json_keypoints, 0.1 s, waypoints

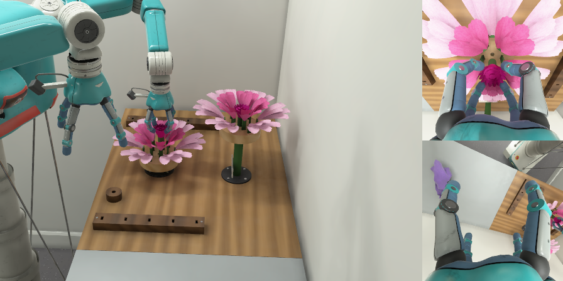R 512 -152 448, 0 0 -100, 0 100 0, 126, tips 0 -73 123, 72 0 123, 0 72 123, -72 0 123. L 361 362 161, -1 0 -100, -94 34 1, 43, tips 0 28 123, 28 0 123, 0 -28 123, -28 0 123. Base. Camera 1065 -817 946, -35 78 -52, 90 43 4
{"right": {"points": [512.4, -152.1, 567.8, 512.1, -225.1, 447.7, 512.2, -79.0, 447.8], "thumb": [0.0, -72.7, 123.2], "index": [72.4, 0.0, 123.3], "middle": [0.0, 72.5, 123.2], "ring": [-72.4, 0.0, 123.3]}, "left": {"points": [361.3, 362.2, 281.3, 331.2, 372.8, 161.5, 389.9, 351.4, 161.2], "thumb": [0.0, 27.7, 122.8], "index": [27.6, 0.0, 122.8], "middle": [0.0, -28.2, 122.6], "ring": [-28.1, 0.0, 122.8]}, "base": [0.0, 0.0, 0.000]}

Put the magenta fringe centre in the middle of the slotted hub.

{"right": {"points": [512.2, -152.4, 567.7, 512.0, -225.4, 447.7, 512.0, -79.3, 447.7], "thumb": [0.0, -72.5, 123.2], "index": [72.3, 0.0, 123.3], "middle": [0.0, 72.3, 123.3], "ring": [-72.3, 0.0, 123.3]}, "left": {"points": [361.9, 362.0, 274.0, 338.1, 370.3, 154.3, 382.7, 354.0, 153.7], "thumb": [0.0, 18.5, 119.8], "index": [14.9, 0.0, 118.2], "middle": [0.0, -15.2, 118.4], "ring": [-15.0, 0.0, 118.5]}, "base": [-0.5, 0.0, 0.000]}
